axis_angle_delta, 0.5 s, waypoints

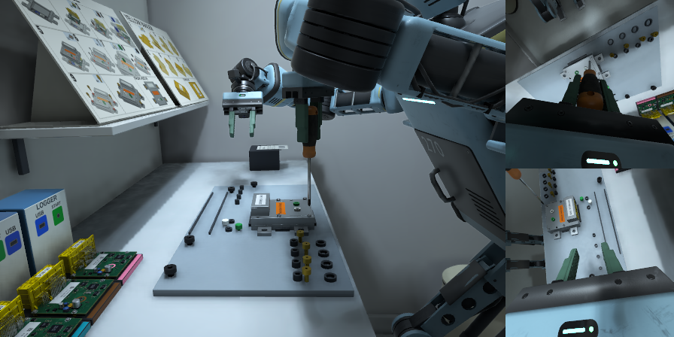R 556 -199 184, 0 66 -75, 100 1 1, 42. L 395 52 207, 1 1 -100, 62 78 1, 33. Base. Camera 451 759 308, 8 -97 -23, -100 -7 -4

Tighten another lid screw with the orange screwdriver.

right position: 0.0 0.0 0.0
left position: 0.1 -2.0 0.3; rotation: -0.01 0.00 1.00 60.4; gripper: 0.0
base: 0.0 0.0 0.0
